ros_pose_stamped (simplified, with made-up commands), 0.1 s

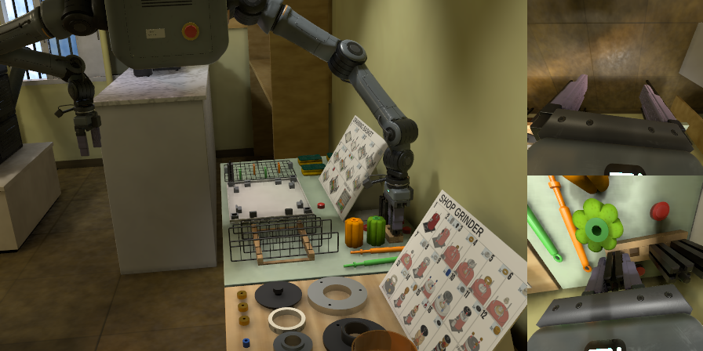R -239 -616 59, 0 0 -100, 100 -10 0, 27. L 251 310 251, 0 0 -100, 96 -28 0, 94. Base. Camera -1559 19 742, 93 -16 -34, -19 -98 -4
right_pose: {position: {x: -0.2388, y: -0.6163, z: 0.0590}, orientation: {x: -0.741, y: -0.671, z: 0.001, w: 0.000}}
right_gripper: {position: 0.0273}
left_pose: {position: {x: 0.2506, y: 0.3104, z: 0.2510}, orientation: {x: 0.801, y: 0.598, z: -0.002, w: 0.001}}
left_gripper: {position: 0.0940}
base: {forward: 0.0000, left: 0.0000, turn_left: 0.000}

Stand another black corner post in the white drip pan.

right_pose: {position: {x: -0.2388, y: -0.6163, z: 0.0680}, orientation: {x: -0.741, y: -0.671, z: 0.001, w: 0.000}}
right_gripper: {position: 0.0003}
left_pose: {position: {x: 0.2506, y: 0.3101, z: 0.2509}, orientation: {x: 0.801, y: 0.598, z: -0.002, w: 0.001}}
